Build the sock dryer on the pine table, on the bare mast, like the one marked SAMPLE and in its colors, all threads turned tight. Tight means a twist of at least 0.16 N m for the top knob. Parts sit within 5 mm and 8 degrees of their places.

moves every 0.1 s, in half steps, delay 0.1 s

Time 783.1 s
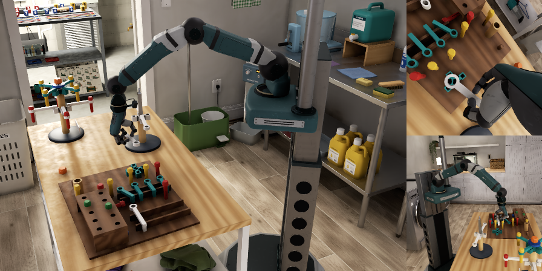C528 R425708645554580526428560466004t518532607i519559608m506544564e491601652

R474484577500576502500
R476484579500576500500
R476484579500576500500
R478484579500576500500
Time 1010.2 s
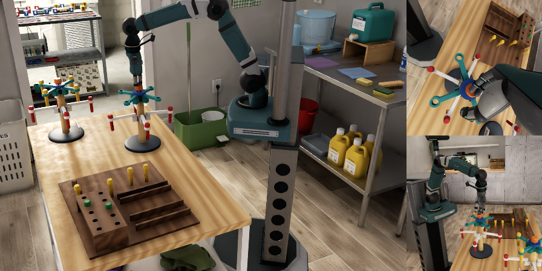C528 R430666704508580560489560421035t515519624i521569625m504570623e512589694

R508514499500622498500i501514501m500511503
R508514497500622498500i501515501m500512504
R505514495500622498500
R505514493500622498500i501515502m500513504
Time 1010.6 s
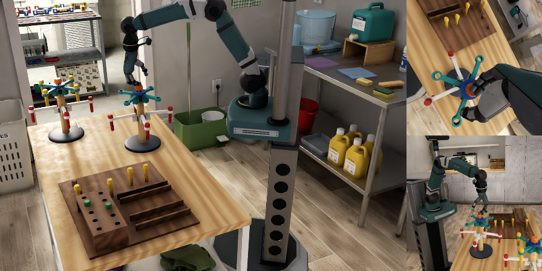C528 R433666702550580532432560458037t515519624i521571625m504571624e511590695

R503516493500622498500i501516502m500513504
R501516492499620496500m500513504
R499518492499620496500i501516501m499514503
R497518492499620496500i501516501
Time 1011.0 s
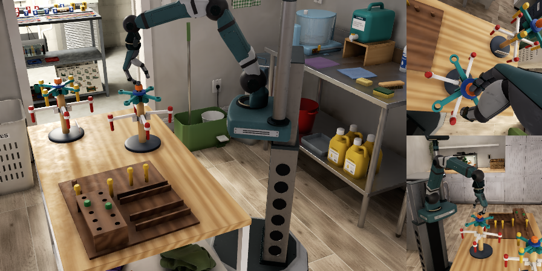C528 R433666699556581482423559524038t515519624i521572625m504572625e513589697

R495518493499618496500i501517500m499514503
R493518495499618496500
R491518495499618496500i501517500m499514503
R491518497499616496500i501517501m499515503
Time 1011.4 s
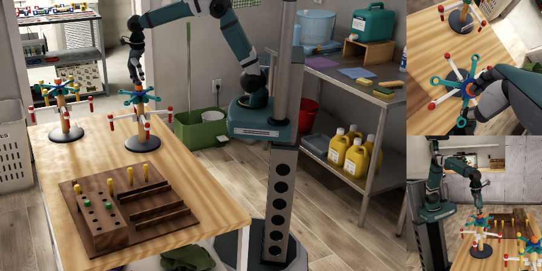C528 R430666697524580445467560573039t515519624i521573625m504573625e517587697

R492520499500616498500
R492520501500614498500
R492520503500614498500i502517501m500516503
R492520503499614496500
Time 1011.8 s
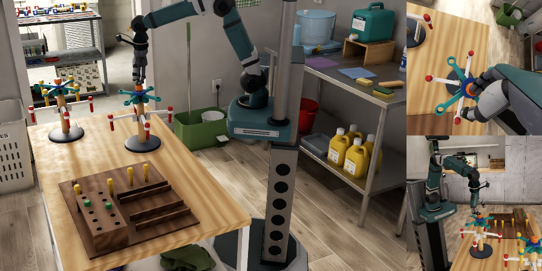C528 R427666697476580445530560574039t515519624i521573625m504573625e520585696

R493520505500612498500i502518501
R495520507500612498500m499516503
R495520507500612498500
R497508507500588498500m499517503
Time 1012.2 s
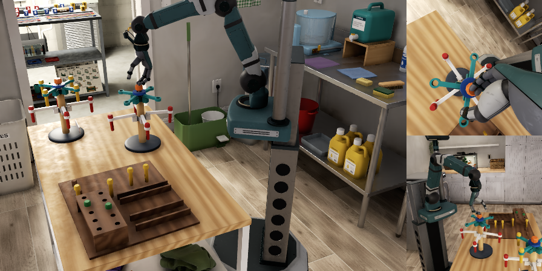C528 R425666700443580478574561529039t515519624i521573625m504573625e520585694

R499486504500546500500i501519500
R500478500500490500500i501517500
R501484496500436500500
R501494494500402500500i499500500m500499500
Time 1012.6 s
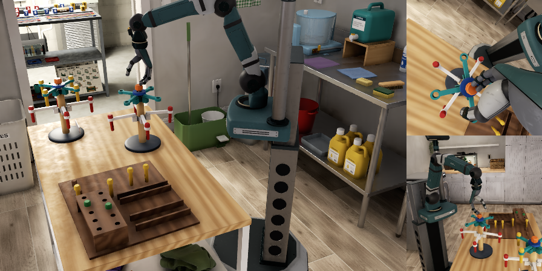C528 R425662700444580478574560529056t515519624i522591626m504589628e521585694

R503498493500390500500i499487500m500489499
R505500493500388500500i499485500m500487498
R505500493500390500500i500488499m501490497
R505500495500388500500
